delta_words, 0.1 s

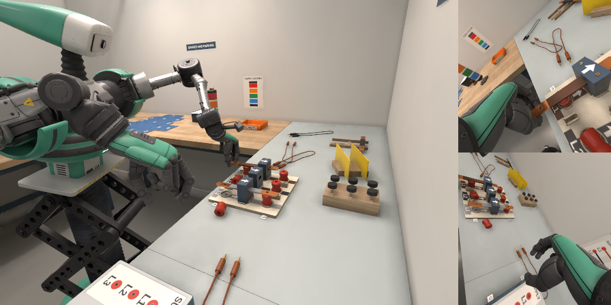R -134 225 386, -1 100 0, 98 1 19, 38, tips 15 20 124, 23 73 126, 6 74 125, -10 40 66, -21 39 60. L -15 367 857, 0 100 -1, -49 -1 -87, 15, tips 15 -31 124, 23 -62 125, 6 -62 125, -10 -41 59, -21 -40 53. Base. Camera 1216, -2 36 93, 100 6 0

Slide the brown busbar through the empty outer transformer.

R right 0 open 1t500499500m500500500r500500500l500500500 L right 18 up 2 near 10 tipaway 0 close 15t501489497i499505498m500505498r499499498l500499499 B500500500
